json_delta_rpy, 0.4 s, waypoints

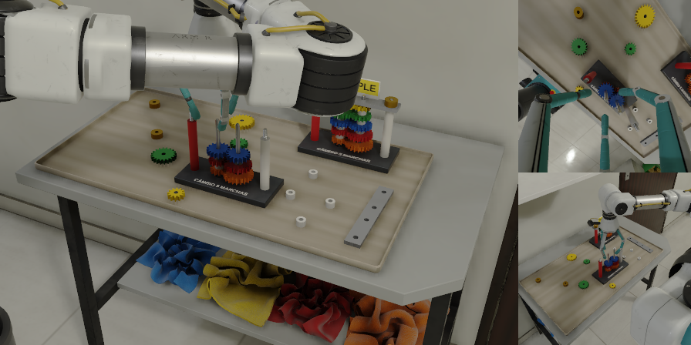R 490 -197 157, 0 0 -100, 36 -93 0, 60, tips 0 -36 199, 33 19 200, -31 19 199. Base. Camera -379 -822 739, 71 43 -55, 52 -85 0

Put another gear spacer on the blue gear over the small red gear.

{"arm": {"position": {"x": 0.1, "y": -0.4, "z": 15.8}, "rotation": {"roll": -0.1, "pitch": 0.2, "yaw": 0.0}, "thumb": {"thumb_x": 0.0, "thumb_y": -1.1, "thumb_z": 0.0}, "index": {"index_x": -0.6, "index_y": -0.8, "index_z": 0.1}, "middle": {"middle_x": -0.1, "middle_y": -0.1, "middle_z": -0.5}}, "base": {"forward": 0.0, "left": 0.1, "turn_left": 0.0}}
